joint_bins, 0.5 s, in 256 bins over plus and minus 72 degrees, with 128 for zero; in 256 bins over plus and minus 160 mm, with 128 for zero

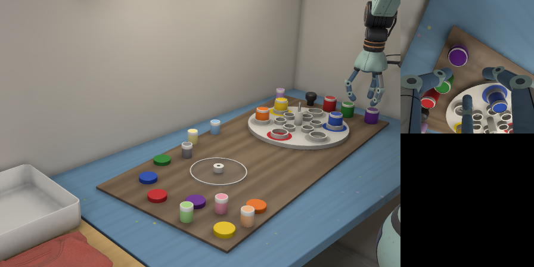R joints 56 43 77 10 55 -152, 318 -498 94, 1 0 -100, 0 100 0, 55, tips 0 -36 146, 31 18 146, -30 18 146. Torso joints 230. Base. Camera -218 971 628, 57 -71 -41, -78 -63 1

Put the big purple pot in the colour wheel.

132 136 117 128 131 124 99 128 128 128 128 128 128 128 128 128 128 128 128 128
